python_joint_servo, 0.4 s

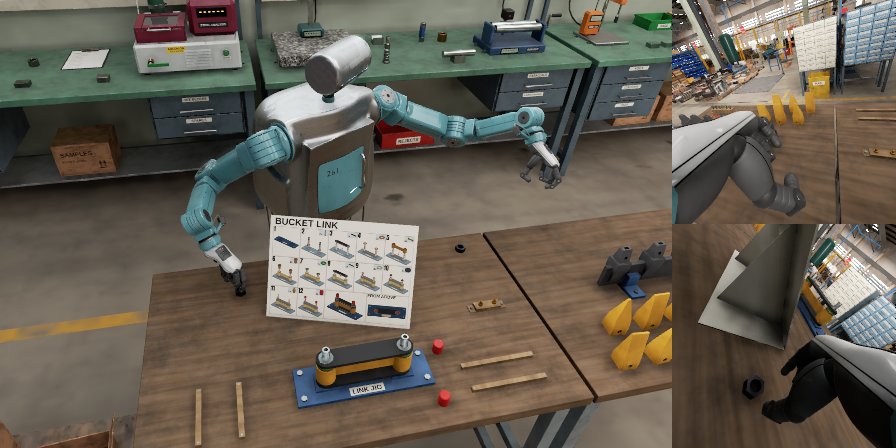R joints -47 6 64 133 76 -74 -46, 146 -447 59, 0 0 -100, 99 15 0, 30, tips 15 16 125, 15 77 125, 6 44 74. L joints 55 48 -10 79 65 -80 19, 601 404 262, 8 -45 -89, -99 -14 -2, 28, tips 16 -17 107, 16 -77 107, 7 -43 74. Torso joints 307. Base. Camera 1117 -940 1118, -57 54 -62, 67 74 2
right.servo_j([-0.820, 0.112, 1.109, 2.330, 1.328, -1.286, -0.796])
right.gripper.move(0.030)
right.move_thumb(0.015, 0.016, 0.125)
right.move_index(0.015, 0.077, 0.125)
right.move_middle(0.006, 0.044, 0.074)
left.servo_j([0.968, 0.838, -0.180, 1.374, 1.143, -1.404, 0.328])
left.gripper.move(0.028)
left.move_thumb(0.016, -0.017, 0.107)
left.move_index(0.016, -0.077, 0.107)
left.move_middle(0.007, -0.043, 0.074)
torso.move(0.307)
base.move(0.000, 0.000, 0.000)

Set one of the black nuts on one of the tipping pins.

right.servo_j([-0.812, 0.048, 1.036, 2.327, 1.266, -1.246, -0.843])
left.move_thumb(0.016, -0.017, 0.106)
